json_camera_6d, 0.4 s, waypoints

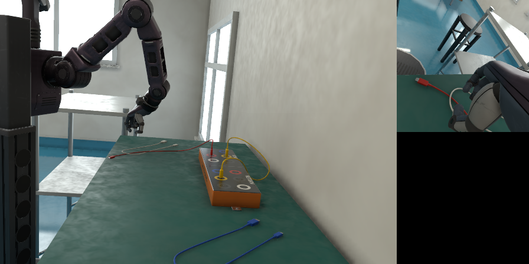R -237 6 1304, -13 98 15, -76 -19 62, 13, tips 14 22 90, 14 57 91, 5 36 62, -8 34 56, -18 33 50. Base. Camera 376, 9 -98 -20
{"arm": {"position": [-0.237, 0.006, 1.304], "rotation": [-0.641, 0.035, -0.767, -0.757, -0.193, 0.624], "gripper": 0.013, "thumb": [0.014, 0.022, 0.090], "index": [0.014, 0.057, 0.091], "middle": [0.005, 0.036, 0.062], "ring": [-0.008, 0.034, 0.056], "little": [-0.018, 0.033, 0.050]}, "base": [0.000, 0.000, 0.000]}

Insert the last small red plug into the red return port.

{"arm": {"position": [-0.292, 0.041, 1.316], "rotation": [-0.364, -0.311, -0.878, -0.886, -0.174, 0.429], "gripper": 0.013, "thumb": [0.015, 0.022, 0.091], "index": [0.014, 0.057, 0.092], "middle": [0.005, 0.037, 0.062], "ring": [-0.008, 0.034, 0.056], "little": [-0.018, 0.033, 0.050]}, "base": [0.000, 0.000, 0.000]}
